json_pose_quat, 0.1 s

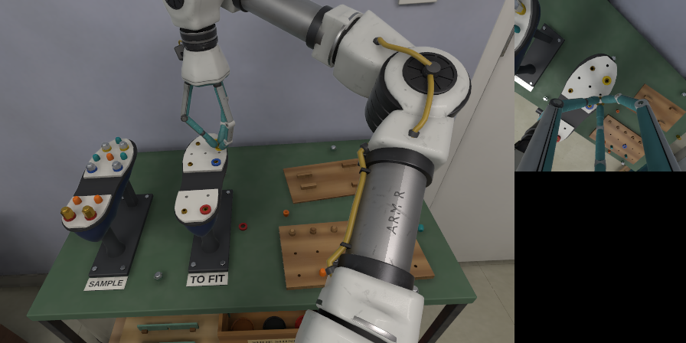R 623 -79 194, -1 0 -100, 17 -99 0, 7, tips 0 -8 199, 8 5 199, -11 6 199. Base. Camera 87 -177 590, 74 3 -67, -2 -100 -6
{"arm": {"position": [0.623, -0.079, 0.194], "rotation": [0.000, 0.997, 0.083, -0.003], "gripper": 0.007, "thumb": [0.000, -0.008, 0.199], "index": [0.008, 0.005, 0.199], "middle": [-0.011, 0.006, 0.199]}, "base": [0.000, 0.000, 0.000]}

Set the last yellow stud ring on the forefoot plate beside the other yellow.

{"arm": {"position": [0.658, -0.032, 0.197], "rotation": [0.000, 0.997, 0.084, 0.001], "gripper": 0.000, "thumb": [0.000, 0.003, 0.195], "index": [-0.007, -0.003, 0.193], "middle": [0.004, -0.003, 0.193]}}
